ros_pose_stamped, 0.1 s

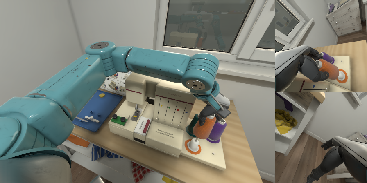R 341 -361 678, 0 0 -100, 100 0 0, 96, tips 15 -12 123, 21 106 124, 4 106 125. L 507 58 1017, -1 -1 -100, -91 42 1, 37, tips 15 -20 124, 24 -72 125, 6 -72 125. Base. Head 43 37. Camera 147 59 1340, 59 54 -60, 68 -74 0
right_pose: {position: {x: 0.3414, y: -0.3607, z: 0.6780}, orientation: {x: 0.707, y: 0.707, z: 0.000, w: 0.000}}
right_gripper: {position: 0.0960}
right_thumb: {thumb_x: 0.0150, thumb_y: -0.0120, thumb_z: 0.1231}
right_index: {index_x: 0.0212, index_y: 0.1056, index_z: 0.1242}
right_middle: {middle_x: 0.0040, middle_y: 0.1063, middle_z: 0.1253}
left_pose: {position: {x: 0.5070, y: 0.0582, z: 1.0172}, orientation: {x: 0.538, y: -0.843, z: 0.000, w: 0.008}}
left_gripper: {position: 0.0372}
left_thumb: {thumb_x: 0.0145, thumb_y: -0.0202, thumb_z: 0.1238}
left_index: {index_x: 0.0237, index_y: -0.0724, index_z: 0.1252}
left_middle: {middle_x: 0.0060, middle_y: -0.0724, middle_z: 0.1250}
base: {forward: 0.0000, left: 0.0000, turn_left: 0.000}
head: {pan: 0.744, tilt: 0.644}

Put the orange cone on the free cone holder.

right_pose: {position: {x: 0.3411, y: -0.3607, z: 0.6779}, orientation: {x: 0.707, y: 0.707, z: 0.000, w: 0.000}}
left_pose: {position: {x: 0.5101, y: 0.0598, z: 1.0066}, orientation: {x: 0.537, y: -0.843, z: 0.001, w: -0.002}}
left_gripper: {position: 0.0228}
left_thumb: {thumb_x: 0.0154, thumb_y: -0.0391, thumb_z: 0.1192}
left_index: {index_x: 0.0224, index_y: -0.0633, index_z: 0.1232}
left_middle: {middle_x: 0.0060, middle_y: -0.0627, middle_z: 0.1221}
